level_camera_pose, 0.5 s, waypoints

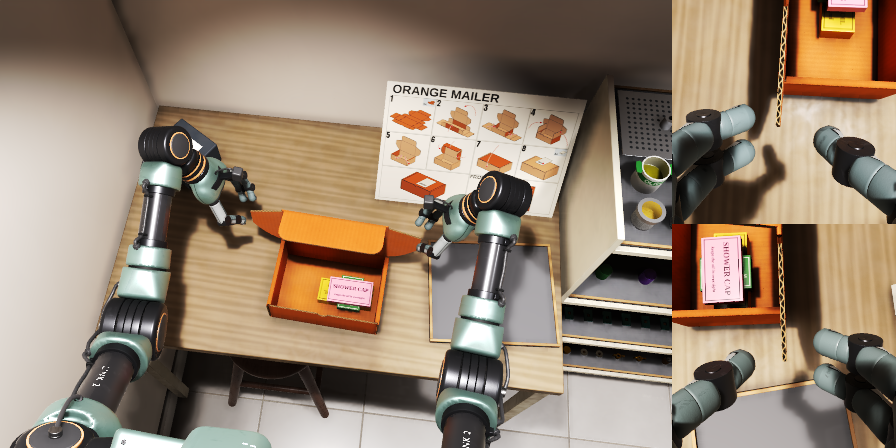R 170 1179 525, -46 89 8, 16 -1 99, 34, tips 0 -26 145, 12 25 147, -12 25 147. L -192 1179 586, 46 88 -7, -17 1 -99, 34, tips 0 26 145, 12 -25 147, -12 -25 147. Base. Camera 1398, 0 91 42, 100 0 0
R542795381454589508516499599034t500500500i500500500m500500500 L452795397546588493483501401034t500500500i500500500m500500500 B500500500

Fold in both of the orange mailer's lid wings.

R540800382453588509517500598021t500507500i500493500m500493500 L455800396546588491481500402021t500493500i500508500m500508500
